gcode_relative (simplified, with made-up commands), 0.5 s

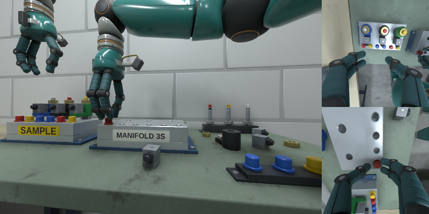R 436 161 87, 0 0 -100, -100 0 0, 22, tips 0 -19 145, 12 20 147, -12 19 147. L 463 397 216, 0 -1 -100, 0 -100 1, 44, tips 0 32 146, 12 -30 147, -12 -30 147. Base. Head 6 0. Camera 182 9 101, 99 10 0, 10 -99 0

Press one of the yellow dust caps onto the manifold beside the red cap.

T1 G91 G1 X-20.4 Y-82.3 Z17.4 A0.0 B0.0 C0.0 S22.1
T2 G91 G1 X0.0 Y0.0 Z0.0 A0.0 B0.0 C0.0 S44.8
